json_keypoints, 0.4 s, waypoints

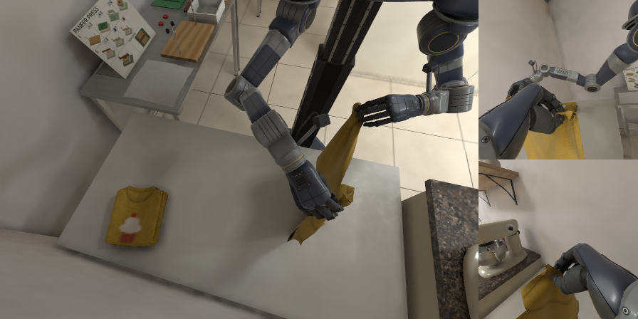R 639 -17 427, 0 72 -70, 92 27 27, 0, tips 16 42 122, 21 57 125, 4 57 125, -12 54 122, -27 55 109. L 322 48 400, 0 -74 -68, -52 58 -63, 0, tips 14 -42 123, 22 -56 125, 4 -56 125, -12 -52 121, -28 -54 109. Base. Camera 825 -191 943, -42 -13 -90, -25 97 -3
{"right": {"points": [638.8, -103.1, 510.7, 629.8, -20.0, 424.1, 648.3, -14.6, 429.6], "thumb": [15.5, 42.0, 122.2], "index": [21.0, 57.4, 124.8], "middle": [4.3, 56.7, 124.8], "ring": [-12.1, 53.6, 121.9], "little": [-27.4, 55.4, 109.3]}, "left": {"points": [321.6, 135.9, 481.3, 316.5, 53.4, 393.7, 326.8, 41.8, 406.3], "thumb": [14.5, -42.4, 122.8], "index": [21.6, -56.4, 125.4], "middle": [3.8, -56.4, 124.6], "ring": [-12.3, -51.5, 121.5], "little": [-27.7, -53.5, 109.2]}, "base": [0.0, 0.0, 0.000]}

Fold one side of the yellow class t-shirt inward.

{"right": {"points": [616.0, -128.0, 481.8, 606.9, -50.3, 390.3, 625.2, -44.3, 395.7], "thumb": [16.8, 48.9, 119.9], "index": [20.6, 51.5, 122.8], "middle": [4.4, 54.9, 124.0], "ring": [-12.1, 54.1, 121.9], "little": [-27.3, 55.3, 109.4]}, "left": {"points": [297.9, 85.5, 439.3, 292.7, 10.5, 345.3, 303.3, -2.0, 356.7], "thumb": [16.4, -51.1, 119.3], "index": [20.9, -48.8, 122.7], "middle": [4.0, -53.6, 123.4], "ring": [-12.2, -51.3, 121.4], "little": [-27.6, -53.5, 109.2]}, "base": [-0.1, 0.0, 0.000]}
